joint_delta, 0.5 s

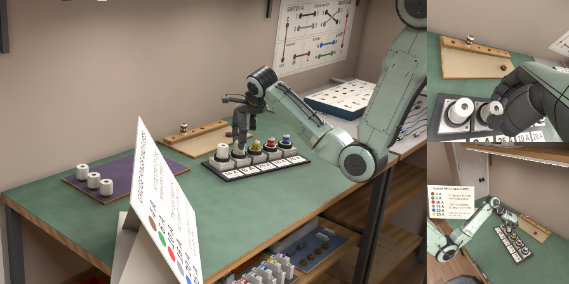R joints 7 5 113 -26 -90 40, 560 -133 84, 1 0 -100, 59 -80 0, 25, tips 19 34 149, 30 78 150, 8 78 150, -13 51 68. Torso joints 724. Base. Camera -129 1282 723, 45 -81 -38, -86 -51 8

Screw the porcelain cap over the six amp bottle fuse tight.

R448579398371328799485t502519495i499492498m499492497r500500500 B500500500
